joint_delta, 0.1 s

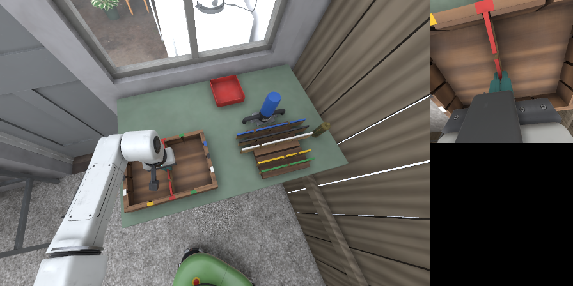R joints -109 62 98 74 -64 -76 -12, 546 449 48, 0 0 -100, 67 -75 0, 5. Torso joints 568. Base. Head 27 67. Camera 494 221 645, 34 17 -92, 45 -89 0

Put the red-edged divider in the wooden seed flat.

R501499500497501502504495 B500500500 E499500
